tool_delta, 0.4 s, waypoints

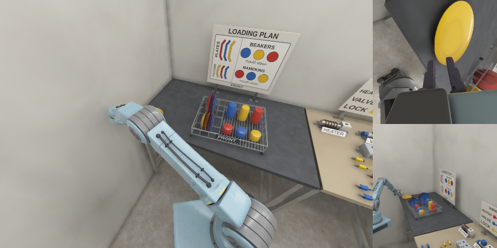R -277 634 610, 30 78 54, 37 -62 69, 21. Base. Camera 679, 0 73 68, 100 0 0

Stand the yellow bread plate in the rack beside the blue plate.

R502501534501501500500 B500500500
